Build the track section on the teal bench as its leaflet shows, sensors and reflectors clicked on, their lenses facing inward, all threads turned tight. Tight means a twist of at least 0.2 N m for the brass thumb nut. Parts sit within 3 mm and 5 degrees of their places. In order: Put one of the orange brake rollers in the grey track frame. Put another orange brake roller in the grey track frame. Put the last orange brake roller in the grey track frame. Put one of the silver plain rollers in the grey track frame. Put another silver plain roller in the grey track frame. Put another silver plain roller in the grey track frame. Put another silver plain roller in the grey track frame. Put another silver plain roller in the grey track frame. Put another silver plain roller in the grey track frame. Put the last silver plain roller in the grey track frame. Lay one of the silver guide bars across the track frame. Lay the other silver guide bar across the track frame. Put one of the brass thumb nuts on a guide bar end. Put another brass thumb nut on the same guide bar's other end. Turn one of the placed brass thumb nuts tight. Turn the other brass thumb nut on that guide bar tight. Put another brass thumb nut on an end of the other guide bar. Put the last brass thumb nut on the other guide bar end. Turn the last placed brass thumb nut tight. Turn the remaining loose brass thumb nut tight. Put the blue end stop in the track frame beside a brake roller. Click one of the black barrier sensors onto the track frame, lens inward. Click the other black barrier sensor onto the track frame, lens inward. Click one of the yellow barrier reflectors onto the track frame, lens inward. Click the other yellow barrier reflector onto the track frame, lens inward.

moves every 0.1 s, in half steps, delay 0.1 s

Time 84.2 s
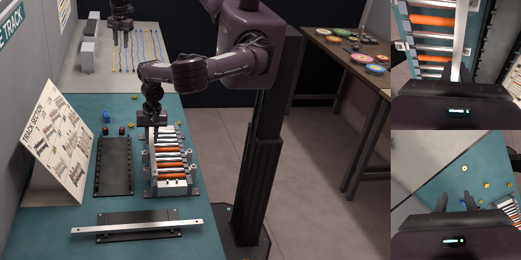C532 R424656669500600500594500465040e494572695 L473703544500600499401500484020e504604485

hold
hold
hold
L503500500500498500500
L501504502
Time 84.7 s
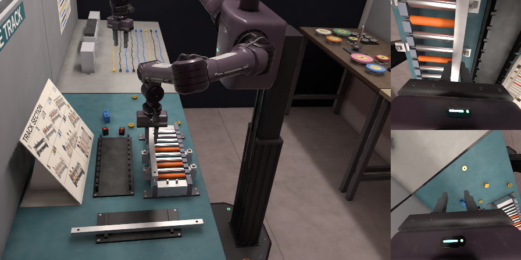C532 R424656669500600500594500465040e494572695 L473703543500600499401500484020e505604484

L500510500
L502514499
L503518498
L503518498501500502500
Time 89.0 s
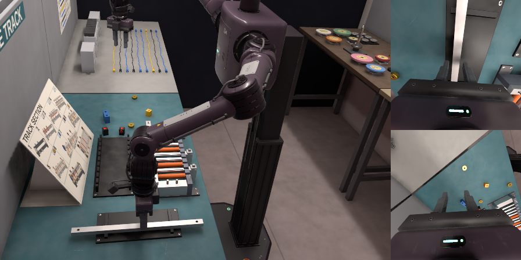C532 R424656669500600500594500465040e494572694 L476715453500600500483500599034e540607463

hold
L502496506
hold
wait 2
L501514502
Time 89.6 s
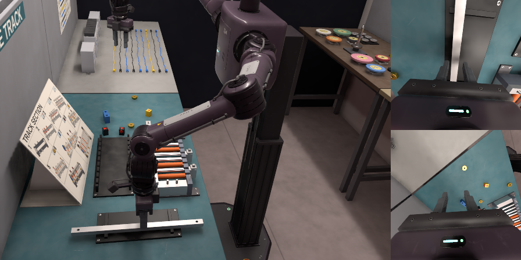C532 R424656669500600500594500465040e494572694 L476715454500600500483500599034e540607463

L500526500
L501526502
L501518502498500501466
L501510502
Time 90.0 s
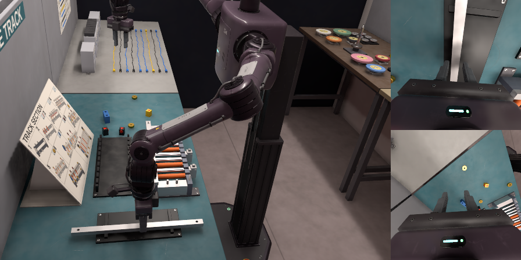C532 R424656669500600500594500465040e494572694 L475719454500600500483500599034e538609464

hold
L503500500
hold
L502498503
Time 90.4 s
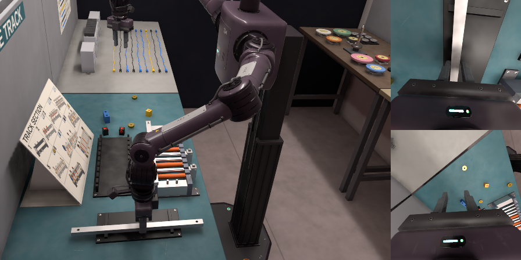C532 R425656669500600500594500465040e494572694 L475721453500600500483500599020e537609464

hold
hold
hold
L503482505500498500500
L506464515500494500500
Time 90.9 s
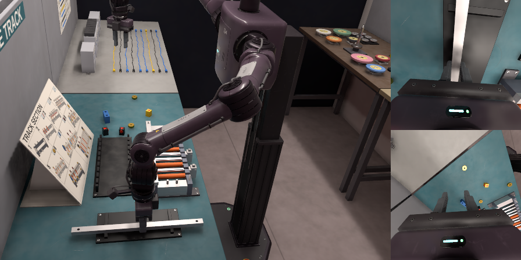C532 R424656669500600500594500465040e494572694 L476720454500600500483500598020e538609464

L512442541500482500500
L522426570500468500500
L527424591500458500500
L531434603500452500500
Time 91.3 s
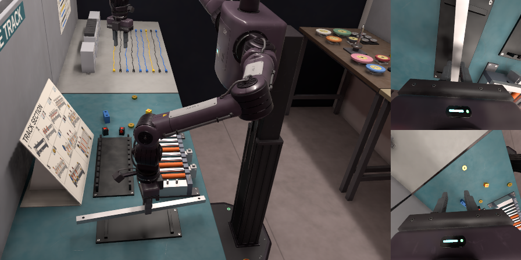C532 R425656669500600500594500465040e494572694 L479706467500600500461500592020e547606462

L531456610500450500500
L532478615502450499500e496494501
L533492613502448499500e481496504
L533496613502448499500e470500506
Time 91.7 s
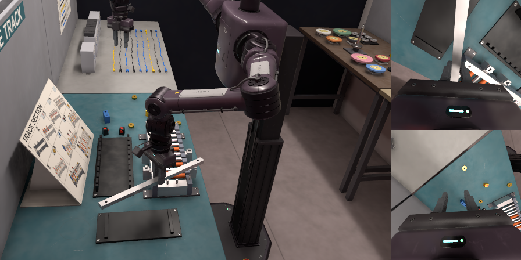C532 R424656669500600500594500465040e493572694 L486700492500600499428500569020e548605462

L535498615502448499500e460500509
L536498614500448500500e446496514
L536498614500448500500
L533496613502448499500
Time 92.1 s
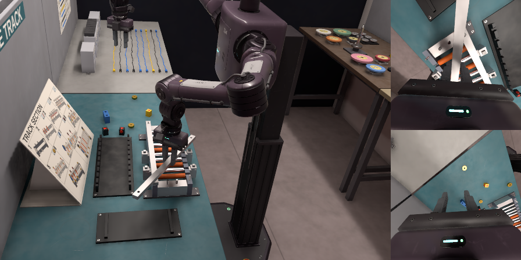C532 R425656669500600500594500465040e494572694 L494700517500600499406500535020e537605464

L533498613502448499500
L532498612500448500500e399508547
L529496600501454502500e401490558
L526498582501460502500e417492556
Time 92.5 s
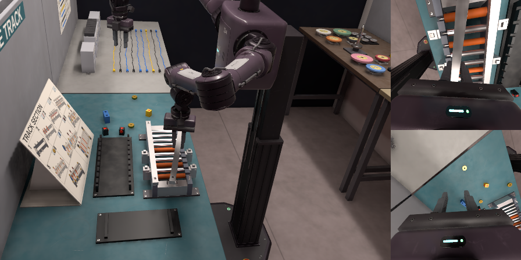C532 R424656669500600500594500465040e494572694 L499700538500600499400500501020e522607471

L521508554502472499500e447506540
L514514530502486499500
L507512510
L502506499
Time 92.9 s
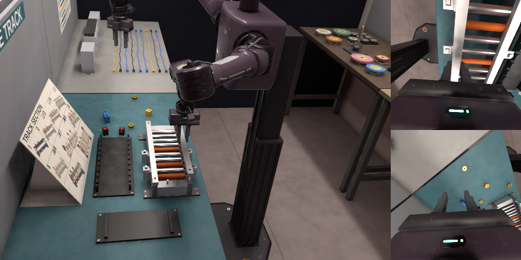C532 R424656669500600500594500465040e494572694 L503703549500600500401500484020e508607481

hold
hold
hold
hold
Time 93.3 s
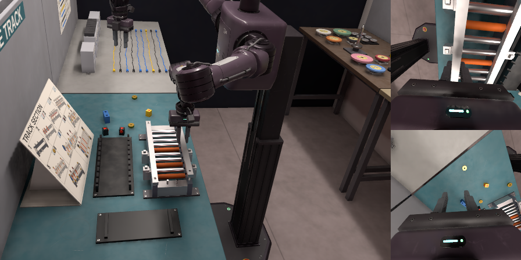C532 R424656669500600500594500465040e494572694 L502703549500600500401500484020e508608481

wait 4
L503498498
L502500496
L503500498
hold
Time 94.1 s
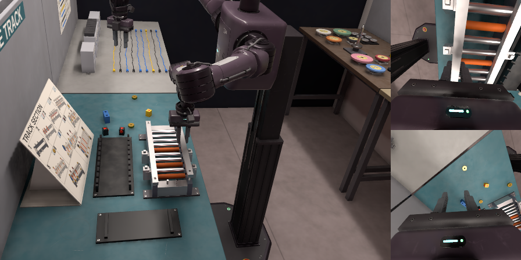C532 R424656669500600500594500465040e494572694 L502703548500600500401500484020e509608480

hold
L503500498
L503502498
L502508499500498500500
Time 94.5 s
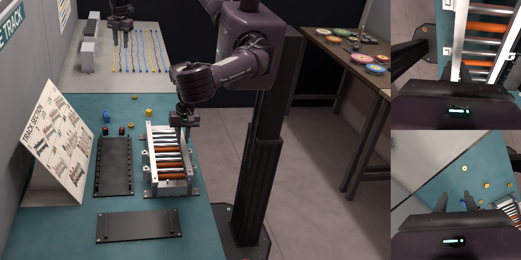C532 R424656669500600500594500465040e494572694 L503704548500600500401500484020e509608480

L502516499
L502520499
L502518499
L504516499
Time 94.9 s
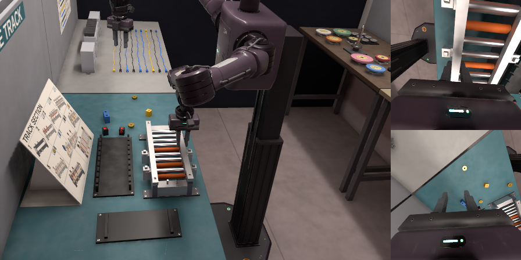C532 R424656669500600500594500465040e494572694 L502708548500600500401500483020e509611481

L504512499
L502506499
hold
hold
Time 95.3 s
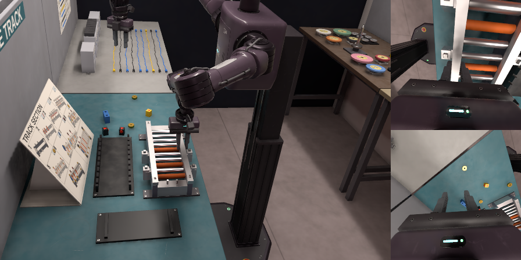C532 R424656669500600500594500465040e494572694 L503710548500600500401500483020e508612481

hold
L502500499500500500510
hold
hold
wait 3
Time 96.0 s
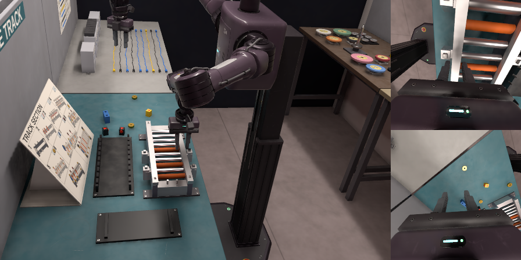C532 R424656669500600500594500465040e494572694 L502710548500600500401500483030e508612481

L504496499
L504484502
L501470509500500500510
L499464537e466480531
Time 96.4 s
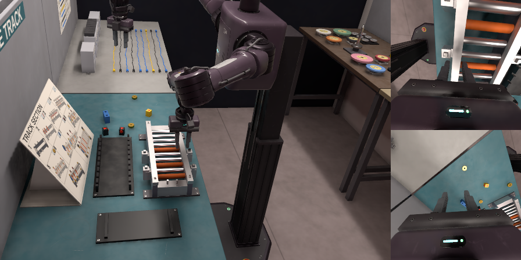C532 R424656669500600500594500465040e494572694 L502707549500600500401500483030e508611482

L497466568e435466568
Re494500495 L493478591e426468593
L493490601e429472611
L494494602e444484611
